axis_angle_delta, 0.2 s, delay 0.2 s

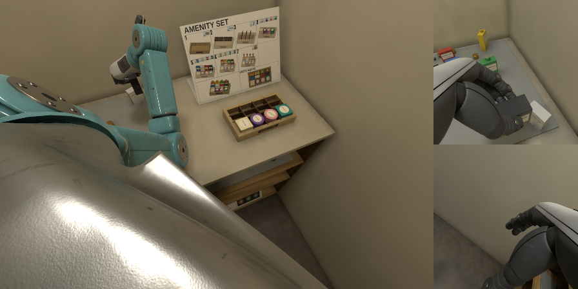R 138 -320 732, 0 0 -100, 88 -48 0, 96, tips 15 -12 123, 21 106 124, 4 106 125. L 309 619 1043, 34 47 -81, 90 -42 13, 22, tips 15 -26 124, 24 -62 125, 6 -64 125. Base. Head 40 58. Camera 86 44 1469, 40 34 -85, 65 -76 0

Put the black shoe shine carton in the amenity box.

right position: 0.0 0.0 0.0; thumb: 0.0 0.0 0.0
left position: 7.2 -5.9 -0.3; rotation: -0.01 -0.01 -1.00 17.8; gripper: 0.7; thumb: 0.1 -1.6 -0.4; index: -0.1 0.8 -0.3; middle: -0.1 0.8 -0.3
base: 0.0 0.0 0.0
head: -0.1 0.0
